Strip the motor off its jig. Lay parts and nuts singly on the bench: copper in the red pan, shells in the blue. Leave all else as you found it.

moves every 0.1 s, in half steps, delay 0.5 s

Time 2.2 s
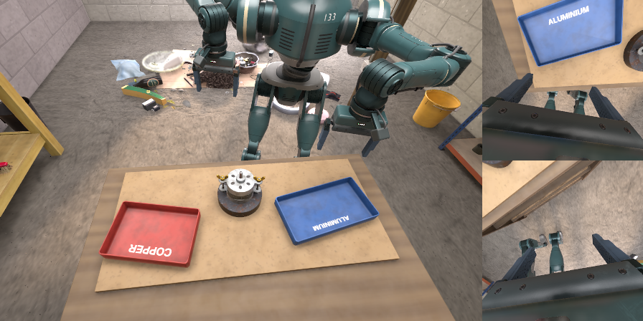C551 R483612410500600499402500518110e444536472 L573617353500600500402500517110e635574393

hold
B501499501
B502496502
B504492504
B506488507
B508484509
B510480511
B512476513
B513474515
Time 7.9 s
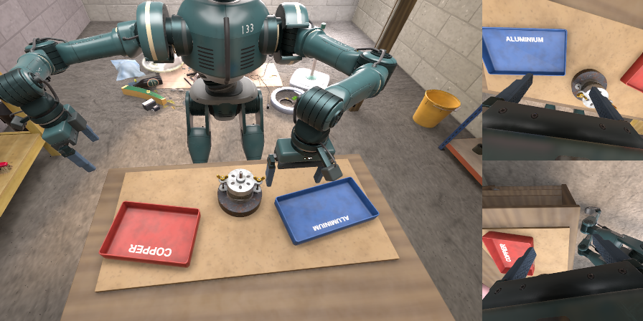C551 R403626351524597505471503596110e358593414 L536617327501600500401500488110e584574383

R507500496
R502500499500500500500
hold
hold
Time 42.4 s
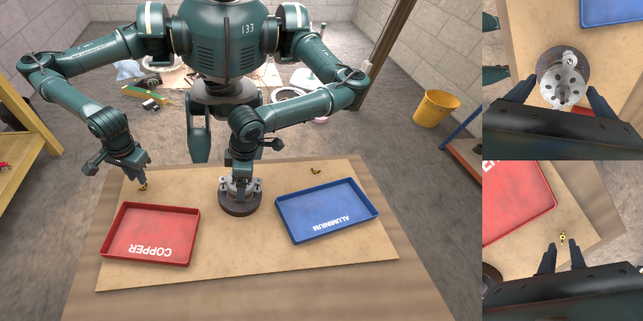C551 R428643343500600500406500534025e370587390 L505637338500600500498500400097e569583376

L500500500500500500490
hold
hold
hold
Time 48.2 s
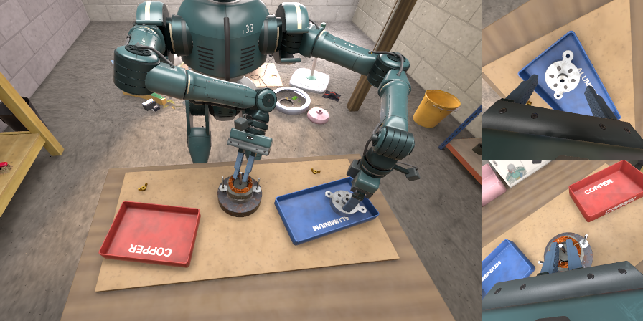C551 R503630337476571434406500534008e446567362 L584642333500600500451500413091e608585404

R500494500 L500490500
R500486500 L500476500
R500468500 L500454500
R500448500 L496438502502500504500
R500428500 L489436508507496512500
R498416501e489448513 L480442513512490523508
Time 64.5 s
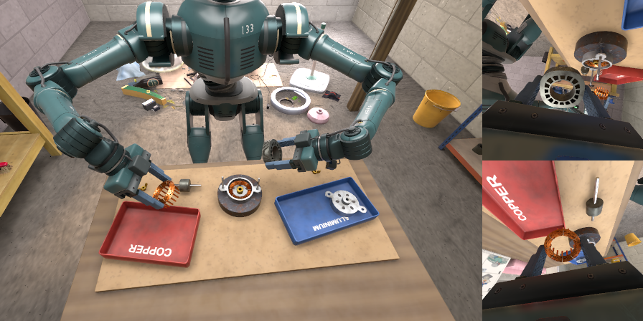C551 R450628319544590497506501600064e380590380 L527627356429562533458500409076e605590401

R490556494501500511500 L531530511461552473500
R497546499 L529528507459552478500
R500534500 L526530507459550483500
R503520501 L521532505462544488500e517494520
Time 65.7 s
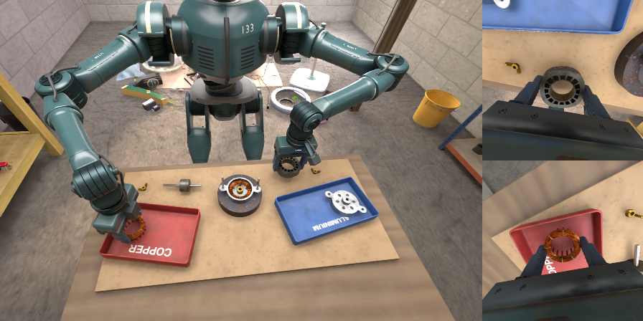C551 R432650310500600500509500600064e390590372 L543651362500600501401500489076e606585401

hold
hold
hold
hold
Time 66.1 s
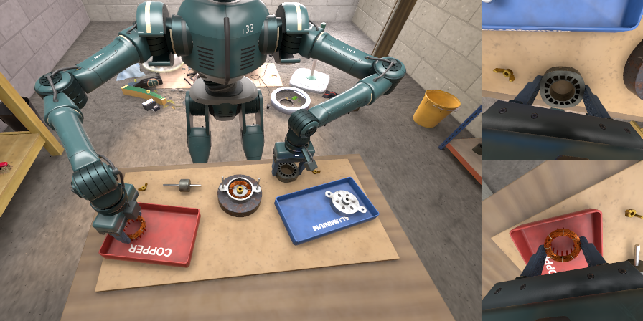C551 R432650310500600500509500600064e390590372 L543655362500600500401500489076e606587401

hold
hold
L502496499
hold
hold
hold
R500502500500500500513 L500498500500500500513
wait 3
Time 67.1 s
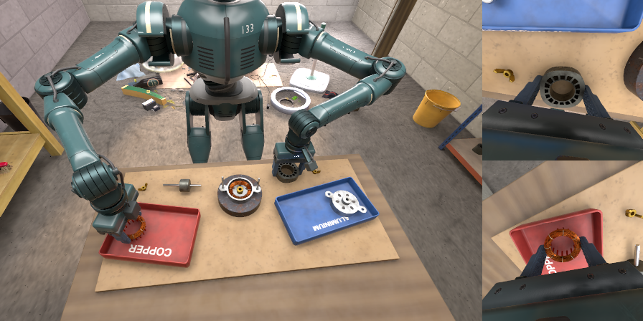C551 R432650310500600500509500600064e390590372 L544655361500600500401500489076e606587401

R500494500 L501494502
R500484500 L501482502499500498500
R500464500 L500462500495500498500
R500444500 L499440498490500498500
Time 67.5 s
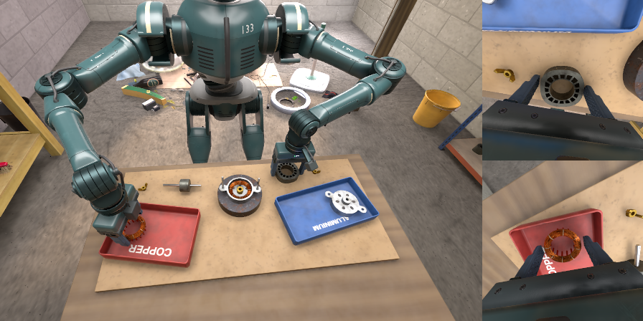C551 R432650310500600500509500600077e390590372 L543655361500600500401499489089e606587401

R497428504 L499420494481502499500
R493420508 L498406492473504496500
R485420519 L488412486469512496509
R472428533 L474430477466524500500e503470505
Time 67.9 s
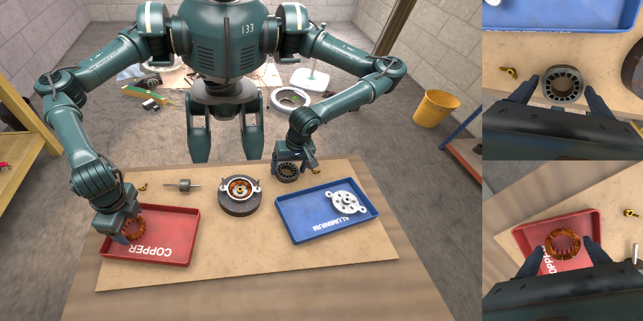C551 R432648310500600500509500600077e390589372 L544652362500600499401500489089e606587401

R462438547 L457452470465538502500e497478499
R456444557 L439474462466552504500
R451450562 L428490459465562507500
R449452563 L423496457465568511500
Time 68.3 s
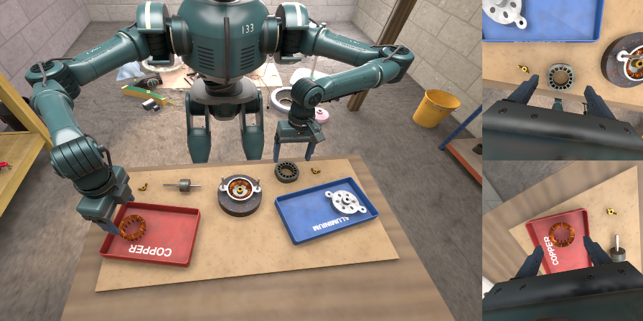C551 R430629312500600500509500600077e387582373 L542632359502598479400500493089e608578404

R454456558 L423498461470566516500
R458460554 L425500465474562518500
R468468542 L435502471476554519500
R478480527 L453506479484540517500
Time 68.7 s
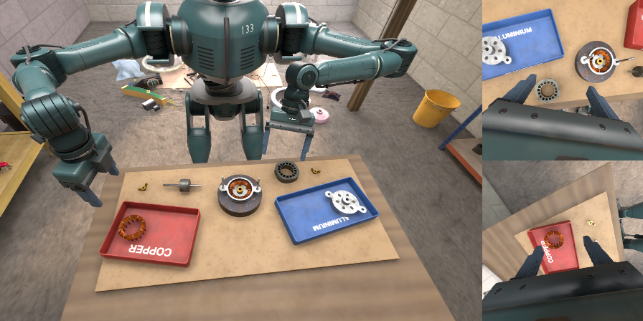C551 R421616324500600500509500600077e376578383 L530625351486589456405500531098e607577403

R490488515 L470510486490526512500
R496496505 L485508492497512506500
L495506498499504503500
R500500500
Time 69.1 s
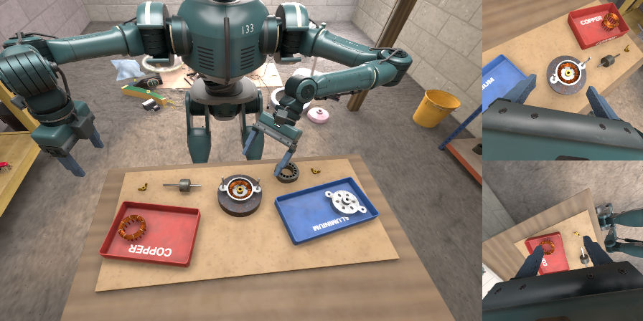C551 R412608336500600499509501600077e368576393 L514624344454575453429500571098e607583402

hold
hold
hold
hold
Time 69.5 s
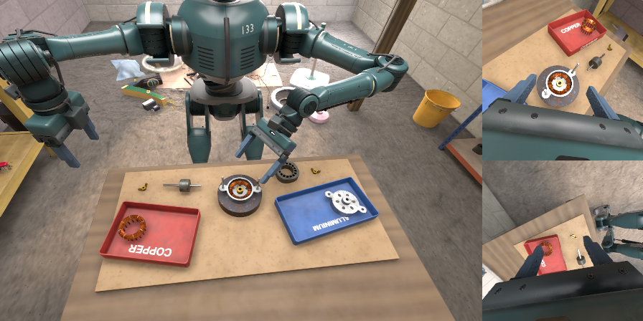C551 R410606338500600500509500600077e367576394 L509626342444571457439500579098e606585401

hold
L500502500
L500504500
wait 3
L496508497
L492518493
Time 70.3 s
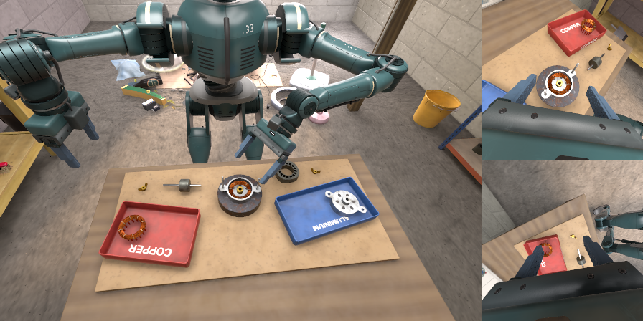C551 R410606338500600500509500600077e367576394 L510627342444571457439500579098e606586402

L485534488
L480546483e480516479
L478552484
L483550484
L490546489
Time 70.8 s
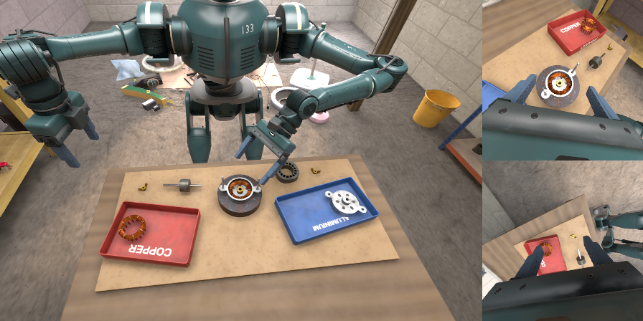C551 R410606338500600500509500600077e367576394 L509627342444571457439500579098e606586401

L495536496
L498526501
L500516500
L500508500
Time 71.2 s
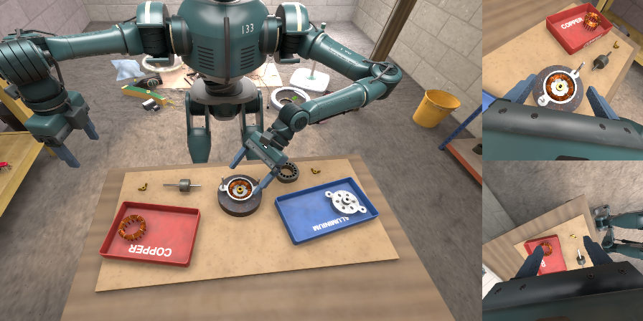C551 R410606338500600500509500600077e367576394 L505637339444571457439500579098e602590397

hold
hold
L500500500500500500460
L500500500500500500460
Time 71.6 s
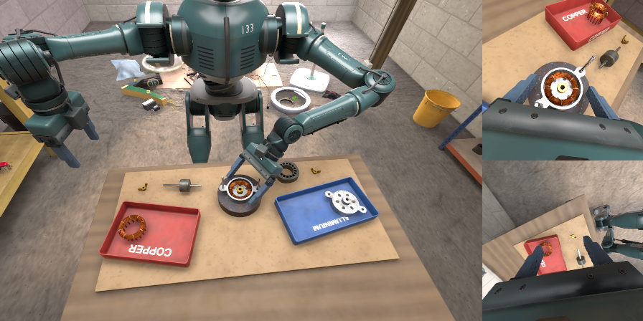C551 R410606338500600500509500600077e367576394 L504645338444571457439500579098e600595396

L500500500500500500460
L500500500500500500460
L500500500500500500490
L500500500500500500490
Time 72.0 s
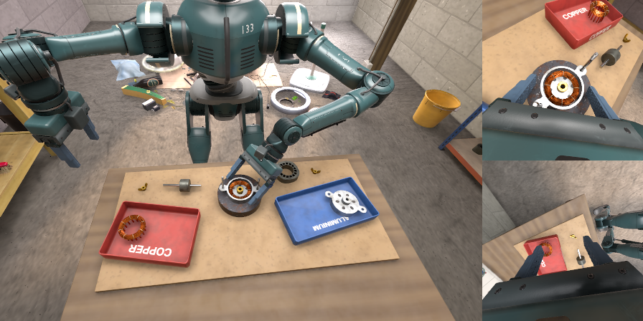C551 R410606338500600500509500600077e367576394 L504646337444571457439500579094e600595396

L500500500500500500490
hold
hold
hold
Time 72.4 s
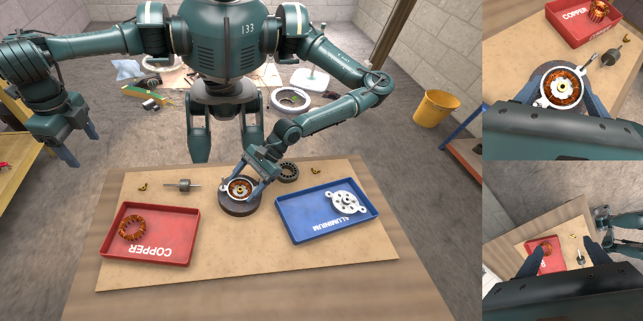C551 R410606338500600500509500600077e367576394 L504646337444571457439500579078e600595396

hold
L500492500
L500482500
L500466500
L500454500
L500440500
L500428500
L498420496503496501500
L495422494506488503500
L485434488513474511500
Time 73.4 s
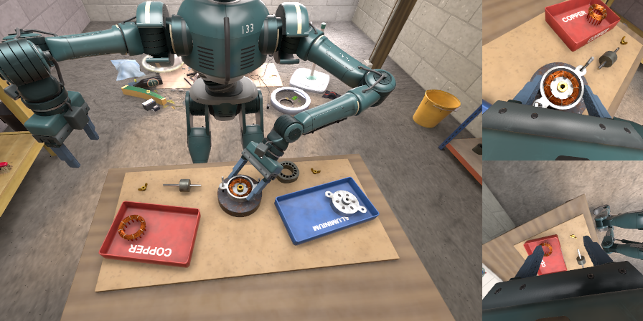C551 R410606338500600500509500600077e367576394 L504641337444571457439500579078e600592396

L476452481522460520500
L468472474530444527500
L463490468535434532500e455500462
L460496467536428538500
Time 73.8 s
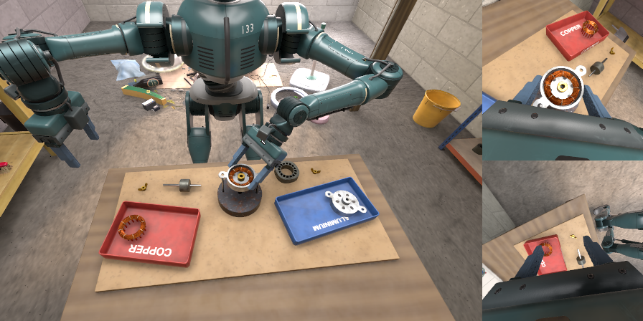C551 R410606338500600500509500600077e367576394 L504627337444571457438499578078e601586395

L459498465537426540500
L459498465535424540500
L460498467531424542500
L458498468530424545500
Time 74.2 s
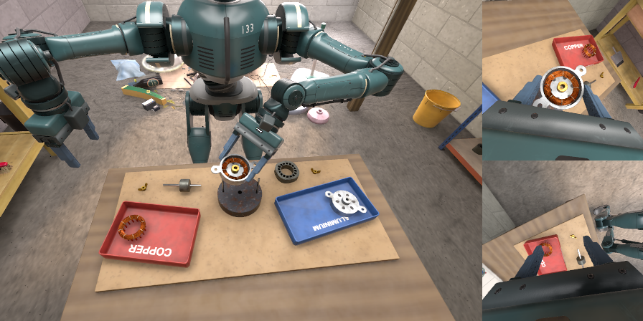C551 R410606338500600500509500600077e367576394 L499616333448571452419478554078e595582390

L460498467529426546500
L457502466530426548500
L455510465528428549500
L452520464529430550500
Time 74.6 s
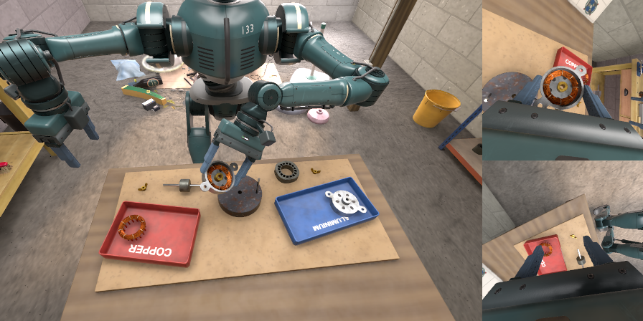C551 R410606338500600500509500600077e367576394 L488615325458571443419443488078e579587380

L452526464530432552500
L449532463531432554500
L446536463533432555500
L447538464531434554500
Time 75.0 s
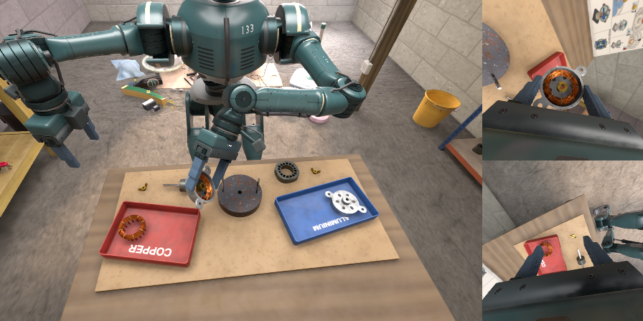C551 R410606338500600500509500600077e367576394 L479616317467571438465430438078e564593375

L451540467526438550500
L460544471520448542500e449506506
L470548477511462533500e474496502
L484550486501478524500e494514505
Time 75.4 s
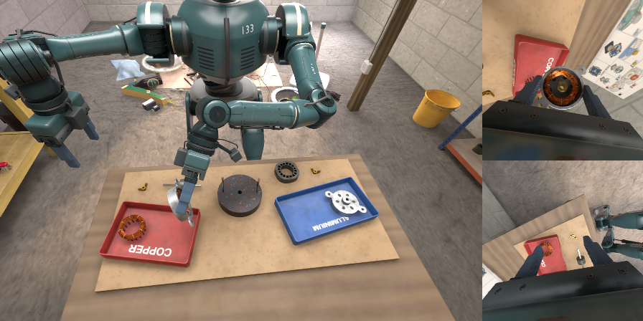C551 R410606338500600500509500600077e367576394 L468623309471574439530446421078e546601375

L492550493490490516500e510524506
L498544496484496513500e522522504
L499532498481500510500e526526507
L500522500479500511500e523532510
